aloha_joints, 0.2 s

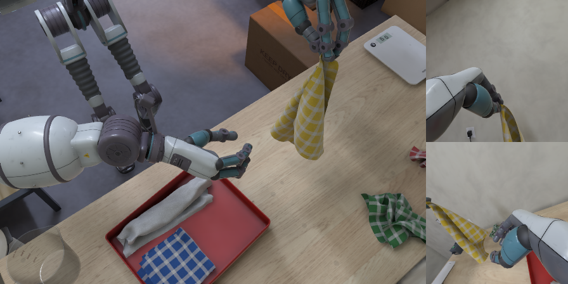R joints 98 47 -76 110 54 -25 100, 766 46 1079, -1 92 -40, 100 1 0, 24, tips 21 36 153, 30 80 155, 6 80 154. L joints 148 59 -111 125 15 -67 110, 799 212 1295, 80 -11 -60, -60 -27 -75, 0, tips 19 -51 153, 32 -62 155, 6 -59 154. Torso joints 431. Base. Camera 1067 -233 1790, -41 29 -87, 58 81 0
[2.585, 1.022, -1.943, 2.181, 0.260, -1.172, 1.927, 0.00, 0.019, -0.051, 0.153, 0.032, -0.062, 0.155, 0.006, -0.059, 0.154, 1.717, 0.815, -1.321, 1.922, 0.947, -0.440, 1.743, 0.20, 0.021, 0.036, 0.153, 0.030, 0.080, 0.155, 0.006, 0.080, 0.154, 0.431, 0.000, 0.000, 0.000]

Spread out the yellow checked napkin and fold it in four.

[2.547, 1.080, -1.965, 2.188, 0.023, -1.040, 1.983, 0.00, 0.026, -0.086, 0.137, 0.028, -0.038, 0.144, 0.007, -0.049, 0.148, 1.722, 0.816, -1.319, 1.924, 0.951, -0.442, 1.742, 0.21, 0.021, 0.036, 0.153, 0.030, 0.080, 0.155, 0.006, 0.080, 0.155, 0.428, 0.000, 0.000, 0.000]
